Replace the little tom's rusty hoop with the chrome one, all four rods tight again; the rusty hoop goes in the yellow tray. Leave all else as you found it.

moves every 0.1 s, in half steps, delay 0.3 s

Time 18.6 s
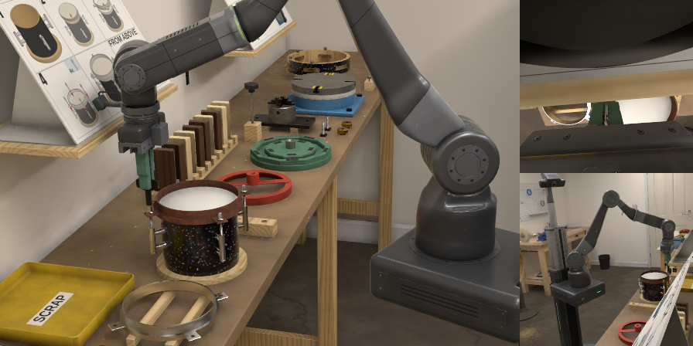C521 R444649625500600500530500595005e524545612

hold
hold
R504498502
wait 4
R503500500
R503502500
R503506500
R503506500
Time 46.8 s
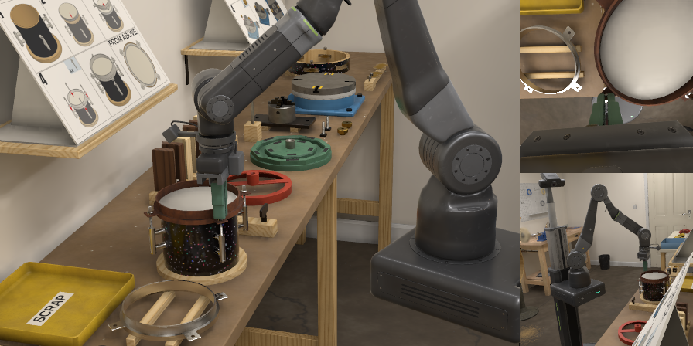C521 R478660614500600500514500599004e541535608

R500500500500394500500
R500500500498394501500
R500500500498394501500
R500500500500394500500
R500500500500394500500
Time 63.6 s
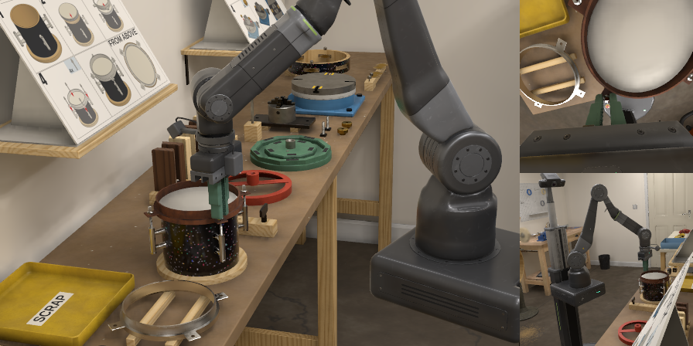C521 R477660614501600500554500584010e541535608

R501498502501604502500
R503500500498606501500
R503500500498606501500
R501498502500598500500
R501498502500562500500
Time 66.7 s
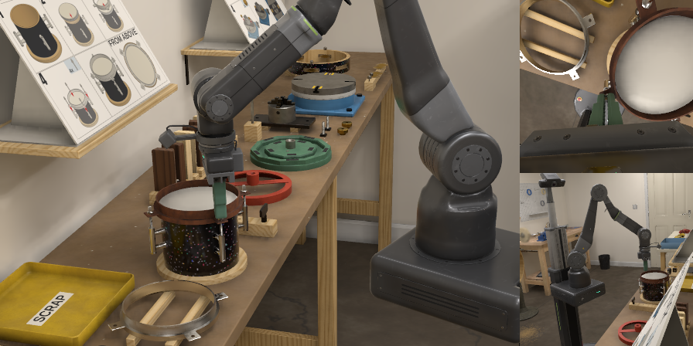C521 R478660615501600500475500597004e541535608

R501498502500394500500
R501498502500394500500
R501498502500394500500
R501498502498394501500
R501498502498394501500
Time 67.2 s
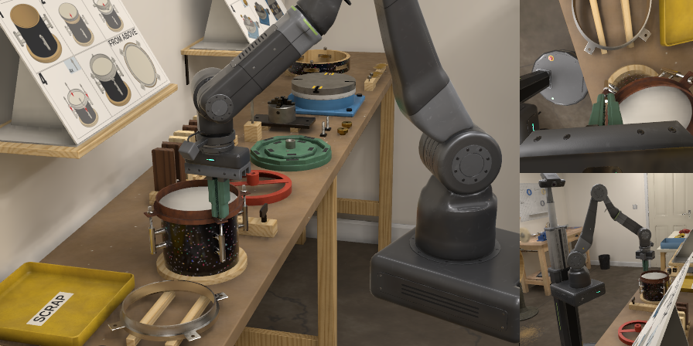C521 R478660615501600500406501533004e541535608

R503498500500396500500
R503498500501402502510
R503498500500438500506
R503498500500478500500
hold
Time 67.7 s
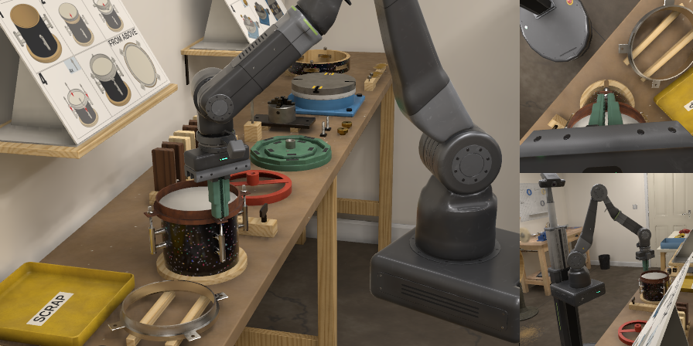C521 R477660615500600500420500440004e541535608

hold
hold
hold
hold
R501500502500542500500
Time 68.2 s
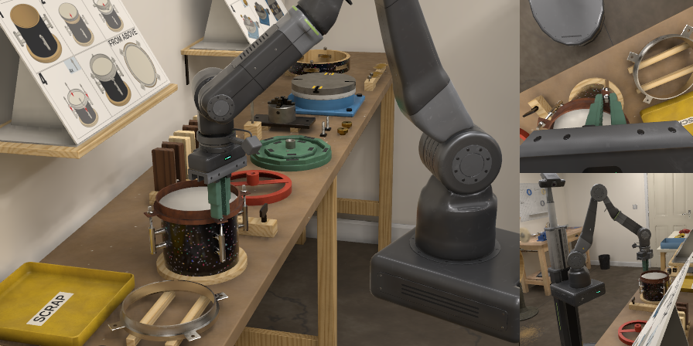C521 R478660614500600501439500421010e542535608

R501500502500586500500
R501498502500604500500
R503498500500606500500
R503498500500606500500
R503500500500606500500
R501500502500606500500
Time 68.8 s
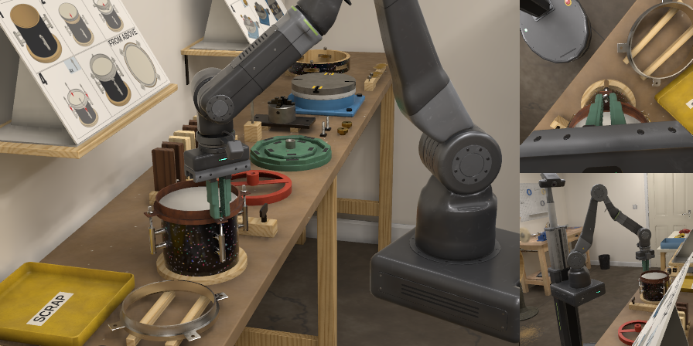C521 R477660615500600500409501460010e541535608

R501500502500606500500
R501498502500606500500
R503498500500606500500
R503498500500604500500
R503498500500604500500
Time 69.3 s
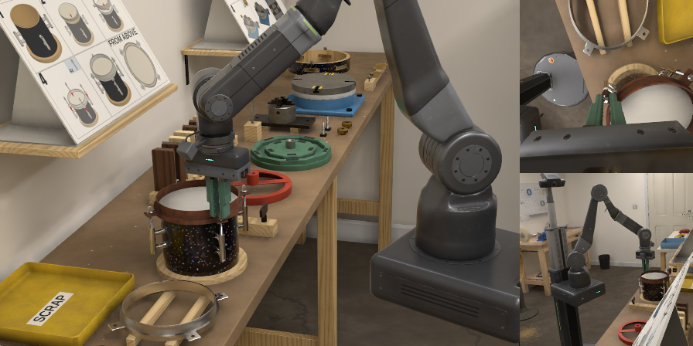C521 R477660615501600500416500554010e541535608

R501498502500606500500
R501500502500606500500
R503500500500606500500
R503500500500606500500
R503498500501606502500
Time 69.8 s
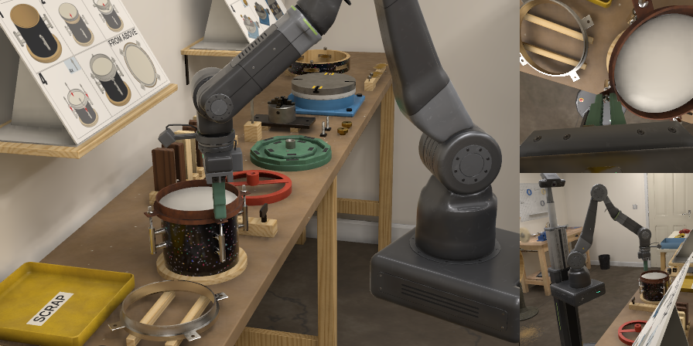C521 R477660614501600500498500600010e541535608

R501498502501606502500
R501498502500604500500
R501498502498604501500
R503500500498606501500
R503500500500606500500
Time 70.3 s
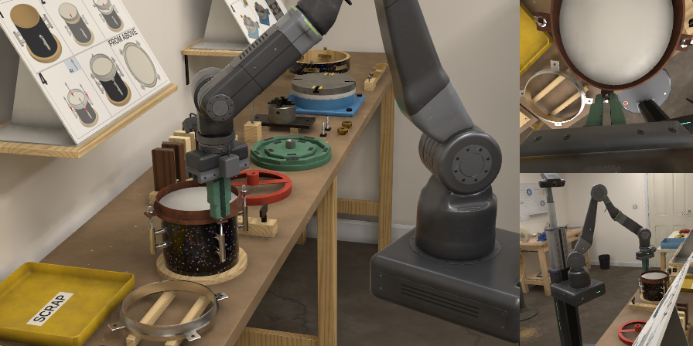C521 R477660614500600500582500557010e542535608

R501498502500606500500
R501498502500598500500
R503498500500562500500
hold
R503498500500504500500
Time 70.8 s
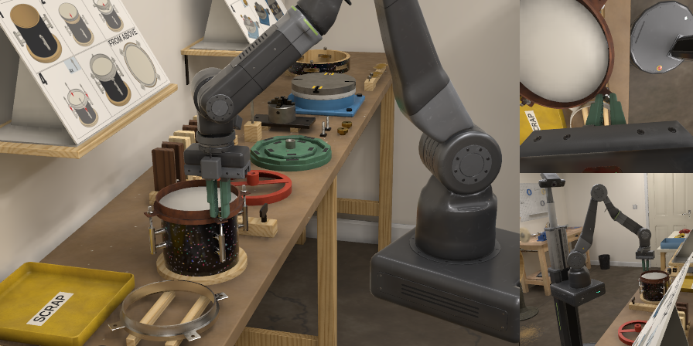C521 R477660614500600500593500464010e542535608

R501500502500500500490
R501500502
hold
hold
hold
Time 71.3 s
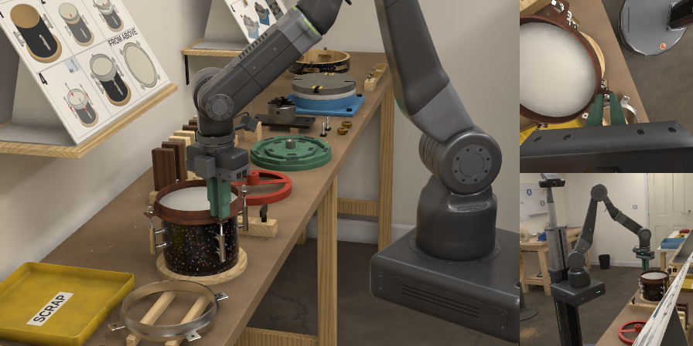C521 R477660614500600500579500439010e542535608

hold
R501498502500492500500
R501498502500456500500
R501498502498414501500
R501498502498394501500
R501498502500392500500
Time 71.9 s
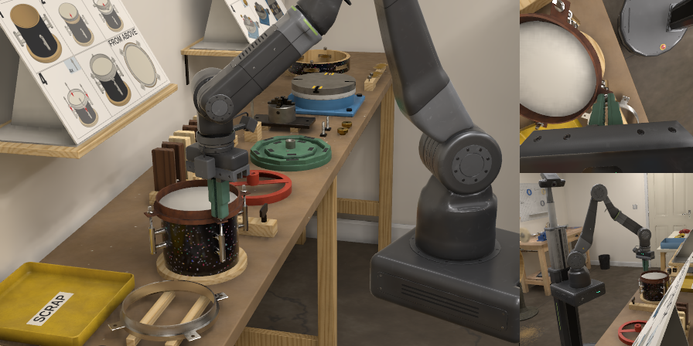C521 R477660614500600500581500441004e541535608

R501498502501392502500
R501498502500390500500
R501498502500390500500
R501498502500390500500
R501498502500390500500
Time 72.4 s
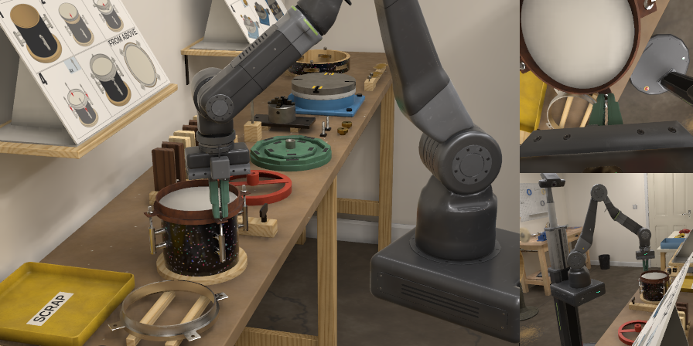C521 R478660614500600500596500528004e542535608

R501498502500392500500
R501498502500392500500
R501498502500398500500
R501496502500434500500
R501492502
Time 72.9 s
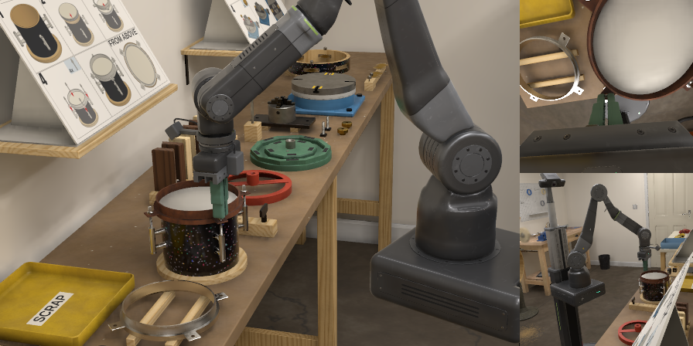C521 R478660614500600500527500596004e542535608

hold
hold
hold
R503484500
R503470500
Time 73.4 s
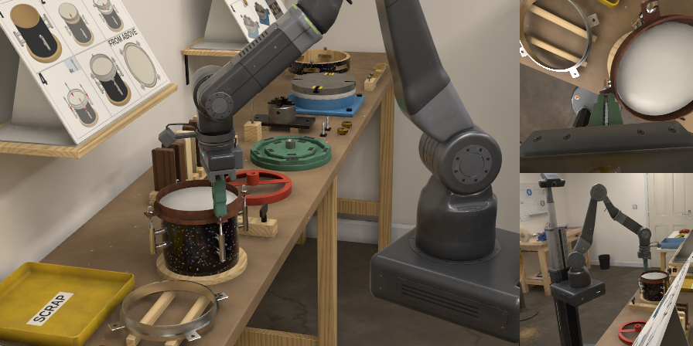C521 R477659615500600500478500598004e542535608

R503456500
R501448504
R500442518500506500500
R500446540500514500500
R497466568500516500500
